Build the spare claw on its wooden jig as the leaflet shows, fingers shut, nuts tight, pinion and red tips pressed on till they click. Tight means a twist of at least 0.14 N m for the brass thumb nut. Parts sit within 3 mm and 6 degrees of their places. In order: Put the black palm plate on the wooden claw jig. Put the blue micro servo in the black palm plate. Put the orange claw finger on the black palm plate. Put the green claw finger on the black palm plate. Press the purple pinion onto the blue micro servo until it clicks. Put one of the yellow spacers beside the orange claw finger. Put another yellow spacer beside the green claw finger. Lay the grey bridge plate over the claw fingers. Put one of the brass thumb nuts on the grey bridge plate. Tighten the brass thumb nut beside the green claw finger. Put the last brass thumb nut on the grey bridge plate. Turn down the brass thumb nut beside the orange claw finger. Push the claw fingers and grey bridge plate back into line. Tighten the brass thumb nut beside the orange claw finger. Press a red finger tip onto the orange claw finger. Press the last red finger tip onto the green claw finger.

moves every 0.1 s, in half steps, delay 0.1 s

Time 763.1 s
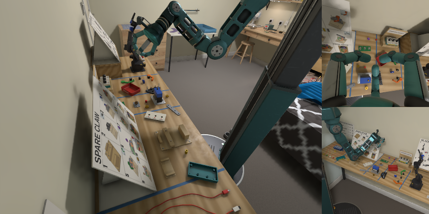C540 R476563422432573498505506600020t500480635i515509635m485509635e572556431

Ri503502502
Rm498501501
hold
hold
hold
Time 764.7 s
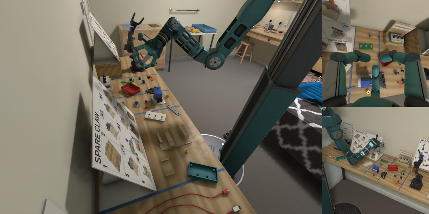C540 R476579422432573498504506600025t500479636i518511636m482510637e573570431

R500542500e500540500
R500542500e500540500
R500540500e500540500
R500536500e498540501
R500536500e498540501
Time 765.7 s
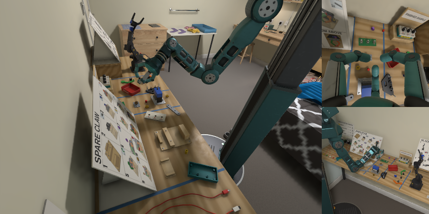C540 R476600422432573498504506600025t500479636i518511636m482510637e573592431

hold
hold
hold
hold
R510506533493508494500
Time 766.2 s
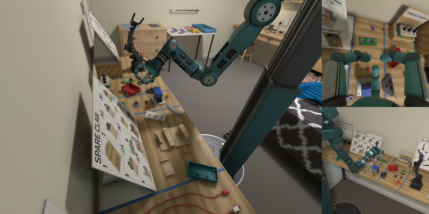C540 R476601422432573498504506600025t500479636i518511636m482510637e572594431

R523514566488518488500
R532522591488524492500
R536528604488528499500
R541530609492532497500
R539530605497532488500
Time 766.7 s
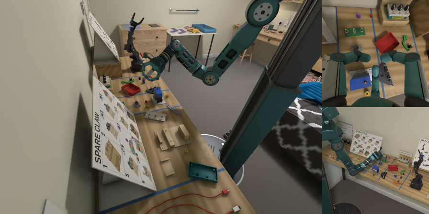C540 R485608446437577505527516595025t500479636i518511636m482510637e580596436

R525534583495526465500
R512538560491518441500
R505538540486512430500
R500540524484510430500
R499532513489506446500
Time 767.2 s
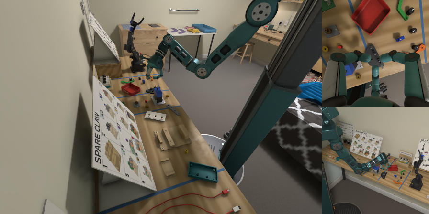C540 R490617461477597505546507588025t500479636i518511636m482510637e568590444

R501524506492504464500
R501514502496502482500
R500506500
R500502500500500500500
hold
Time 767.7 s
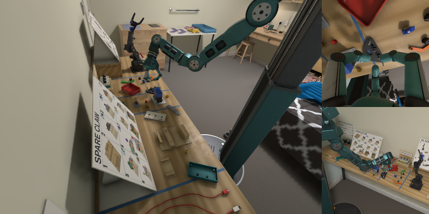C540 R491622462500600500550500587025t500479636i518511636m482510637e556582449

hold
R501528497
R502556495
R503572497
R500570500
R500552500
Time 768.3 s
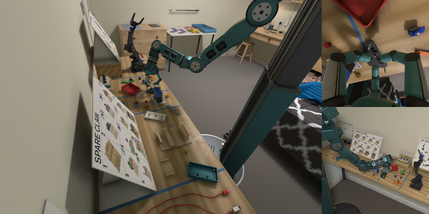C540 R491634461500600500550500587025t500479636i518511636m482510637e558584448

R500532500
hold
R500504500
hold
hold
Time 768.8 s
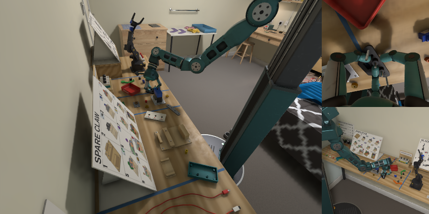C540 R491640461500600500550500587025t500479636i518511636m482510636e559584448

R500500500t500505500i496497500m504498500
hold
R500498500t500505500
Rt500504501i495497500m504498501
Rt500503500m504498500
Rt500504500i496497500m504498500
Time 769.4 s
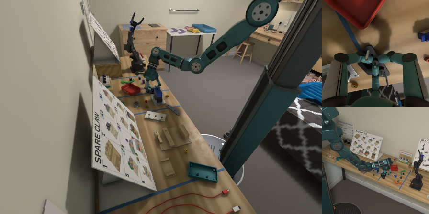C540 R491640461500600500550500587015t500484636i514508637m486508636e559584448

Rt500500499i499499499m501499499
Rt500503498i495497496m505497496
Rt500506495i490494492m510494492
Rt500509494i488493490m512493490
Rm511494492
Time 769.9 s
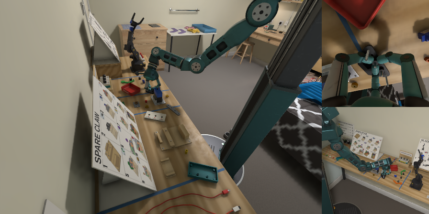C540 R491640461500600500550500587010t500486636i511506636m488507636e559584448

Rt500507495i489494492
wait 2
R500494500
R500488500
R500482500
R499476498501498502500
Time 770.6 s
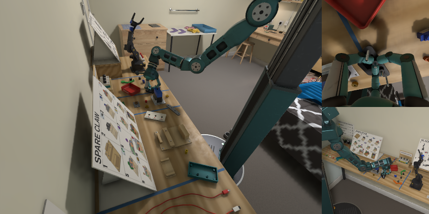C540 R491638461500600500550500587010t500487635i511506636m488507636e559584448

R493458494504488514500
R486444489509474529500
R481438482514462542500
R480438474520454550500
R480442465525450550500
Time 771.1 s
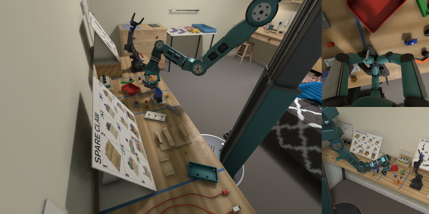C540 R487625459475597506529502596010t500487635i511506636m488507636e565589444

R482450460530448548500
R486458454533446544500
R492466449537446538500
R498478442540446535500
R502488437543446531500
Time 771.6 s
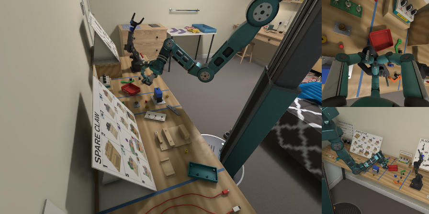C540 R482613448437577509488478597010t500487635i511506636m488507636e572593438

R507496433546444525500
R509500428550444519500
R513504426552444514500
R517506426553446511500
R521506429552448509500
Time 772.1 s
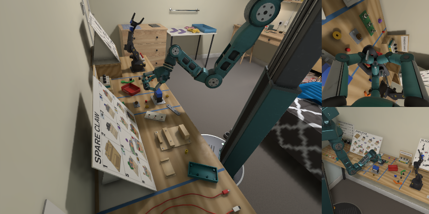C540 R484611429419558501454435561010t500487635i511506636m488507636e580597430

R522506428554448508500
R523506430556448508500
R523506430556448508500
R524504432556448508500
R527502433556448508500
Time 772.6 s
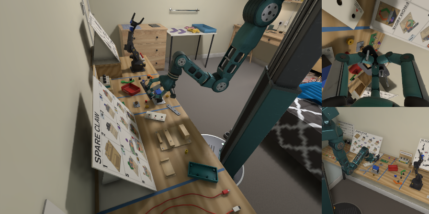C540 R490613410417554489446416494010t500487635i511506636m488507636e585599423

R528502435555448506500
R527500433555446506500
R529500434554446504500
R530500436554446504500
R529500438553444500500
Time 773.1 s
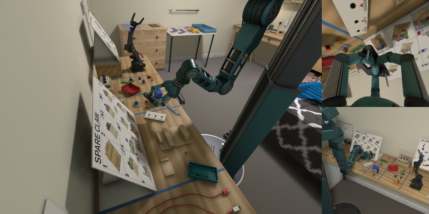C540 R497613391422559477470434431010t500487635i511506636m488507636e589599418

R530500440551444497500
R527502444551444490500t500507496i489493491m511493492
R526504446550444484500
R524510452549444478500
R523516454547444472500
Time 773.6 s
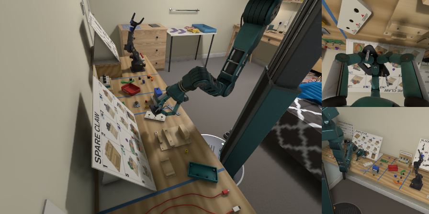C540 R506614375441576473514476404009t500487635i511506636m488507636e587598411

R521524460543446469500
R520532462542446466500
R520538467539446460500
R518542472534448458500
R513542481526460464500
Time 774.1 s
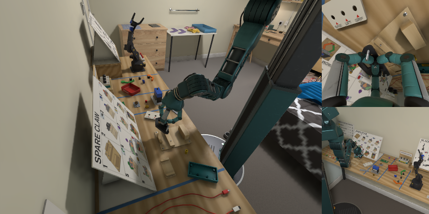C540 R513623364483598490562503422009t500487635i511506636m488507636e577591398

R508536488518472472500
R506522493509484485500
R504510498502494495500
hold
hold
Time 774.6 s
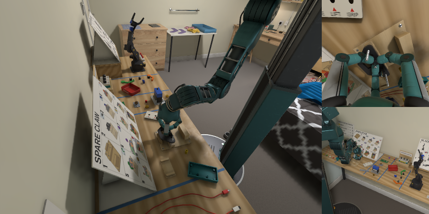C540 R515630362502600500576499435009t500487635i511506636m488507636e574589395

hold
hold
R497502499
R497504499
R499506498
R500510500
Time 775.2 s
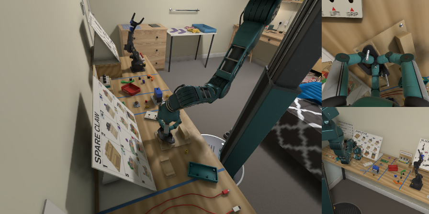C540 R515631362502600500576499435009t500487635i511506636m488507636e574589395

R500512500
R501510502
R500510500
R500512500
R500508500
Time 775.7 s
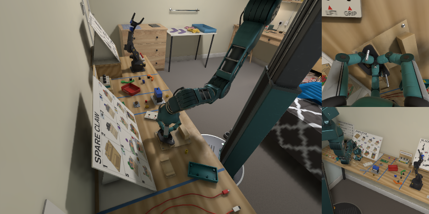C540 R515634362502600500576499435010t500487636i511506636m488507636e574589395

R500504500
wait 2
Rt500504498i493496495m506496496
R500500500t500501500i499499500m501499500
Rt500499500i501500500m499500500
Rt500498500i501501500m499501500
Rt500498499i502501499m498501499
Rt500497500i502501500m498501500
Rt500493500i506504500m494503500
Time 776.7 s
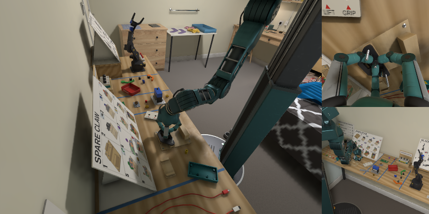C540 R515635362502600500576499435014t500484636i513508636m487508636e574590395

Rt500494501
Rt500495501i504502500m495503501
Rt500497501m498501501
hold
R500498500
R500482500
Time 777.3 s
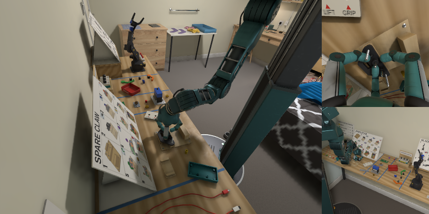C540 R515635362501600500576499435026t500478636i518511636m481511636e574590395

R500448500t500500501
R501430506496500506500t500501500
R503440516487502519500t500502500
R508456536478504534500
R507460558469504549500
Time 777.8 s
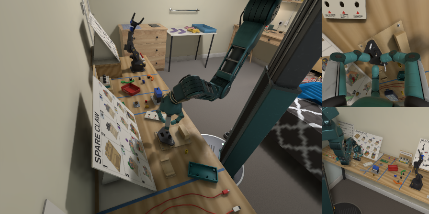C540 R515622364491599493575502434026t500478637i518511636m481511637e575590397

R504468582469506558500
R498480606475510562500
R493488620486512557500
R488490624497512543500
R484492624508514527500
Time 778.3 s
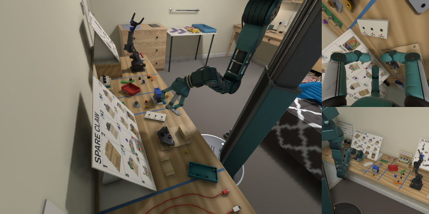C540 R513614389444580477564524427026t500479637i518511636m481511637e602601423

R478492622515516513500
R476492623518516505500
R475494623519516503500
R470496623519516503500
R464498619518514501500
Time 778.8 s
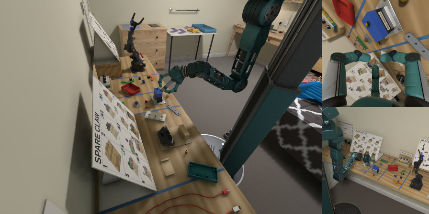C540 R506612426435576497550540423026t500479637i518511636m481511637e612601427

R458502620517514499500
R452506618515516500500
R449508615514516496500
R445510615511514491500
R439514613506514480500
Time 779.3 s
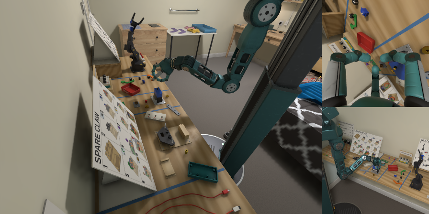C540 R495613455437577513542548423026t500479637i518511636m481511637e602601425

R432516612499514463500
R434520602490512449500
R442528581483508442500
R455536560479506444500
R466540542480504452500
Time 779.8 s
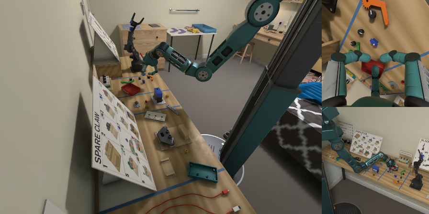C540 R480620480474596511550523416026t500479637i518511636m481511637e567591438

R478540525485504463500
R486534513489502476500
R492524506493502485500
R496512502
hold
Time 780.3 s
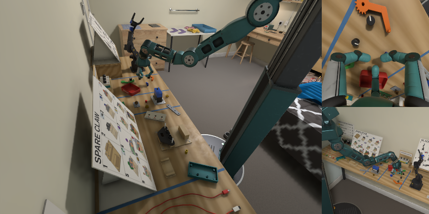C540 R476629485501600500551499414026t500479637i518511636m481511637e547574447

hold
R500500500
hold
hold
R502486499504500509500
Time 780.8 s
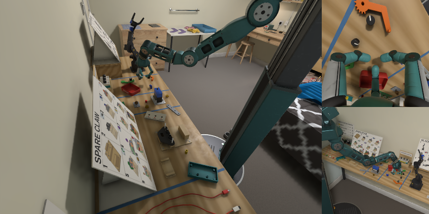C540 R476629485500600500551500414026t500479637i518511636m481511637e546574447

R506472495508500518500
R514468487512500527500
R523472479515500533500
R541484460512498527500
R557496441504498514500
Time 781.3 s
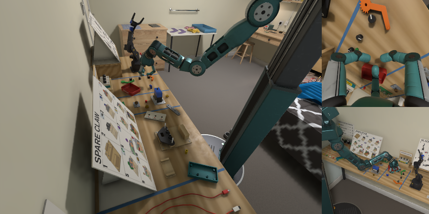C540 R479622482479597510549519415026t500479637i518511636m481511637e558585442

R554508440493500490500
R543516450486500469500
R524526470485500463500
R509532487488500468500
R502522495492500482500
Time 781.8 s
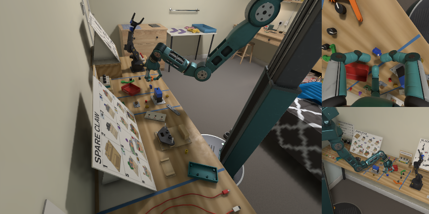C540 R490626470495600503551505414026t500479637i518511636m481511637e564590436

R502508499
R502502499
R500500500
hold
hold
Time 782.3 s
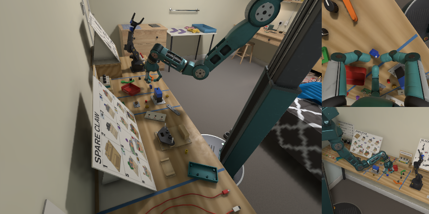C540 R491628469500600500551500414026t500479637i518511636m481511637e561588437

hold
R498506496500502500500t500503500i498499500m503498500
R498512495500504500500t500502499i498499499m502499499
R498518495t500504497i494497496m506496496
R498520496500502500500t500500499i499499499m501499499
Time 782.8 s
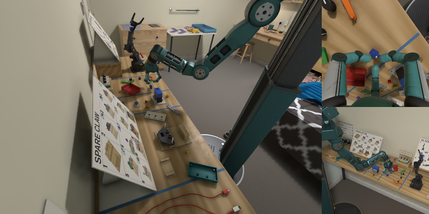C540 R490630469500600500550500413022t500481636i517510636m483510636e561588437

R499522498t500503499i496497498m505497498
R499522498t500500502i501501503m499501502
R500518500t500501500i498499500m502499499
R500510500t500499501i502501502m498501502
Rm498501501
